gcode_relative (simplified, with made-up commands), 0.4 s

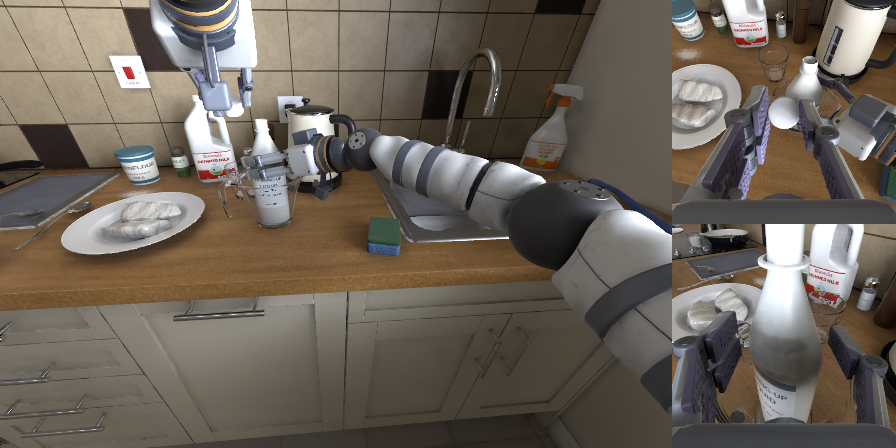R 632 101 147, 53 81 -24, 84 -55 0, 80. L 509 114 284, 81 17 -56, 20 -98 -1, 27. Camera 92 -6 321, 85 -6 -53, -7 -100 0

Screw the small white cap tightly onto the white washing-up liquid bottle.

T1 G91 G1 X0.0 Y0.0 Z-0.3 A0.0 B0.0 C0.0 S40.0
T2 G91 G1 X0.0 Y0.0 Z0.0 A0.0 B0.0 C0.0 S0.8
